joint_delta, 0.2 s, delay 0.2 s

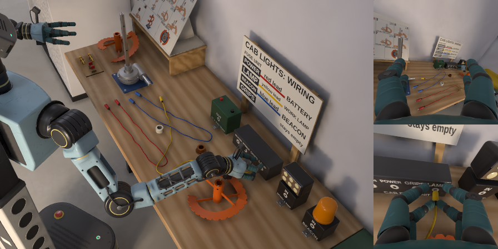R joints -9 29 47 92 33 -46 74, 434 -701 69, 71 -50 -49, -50 -85 14, 24, tips 19 -20 131, 19 20 131, -19 9 128, -19 -9 128. L joints 18 50 -2 140 -97 45 -77, 436 88 361, 53 -84 -7, -79 -53 31, 112, tips 19 66 131, 19 -66 131, -19 -66 131, -19 66 131. Torso joints 616. Base. Camera -453 -914 1180, 61 34 -72, 50 -87 1

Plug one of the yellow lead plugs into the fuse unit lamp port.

R506504490479501516496500i500499500m500484491r500515491 L502499497498499500500500 B500500500
